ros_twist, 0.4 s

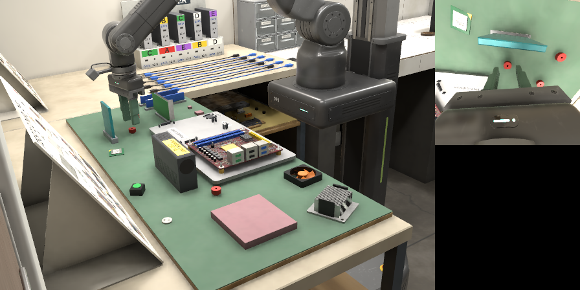R 614 -150 56, -1 0 -100, 19 -98 0, 36. Base. Camera 966 997 483, -43 -80 -41, -87 50 -6

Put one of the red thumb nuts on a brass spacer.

twist: {linear: {x: 0.002, y: -0.002, z: -0.008}, angular: {x: 0.00, y: 0.00, z: 0.00}}
gripper: {position: 0.036}
cmd_vel: {linear: {x: 0.000, y: 0.000}, angular: {z: 0.000}}
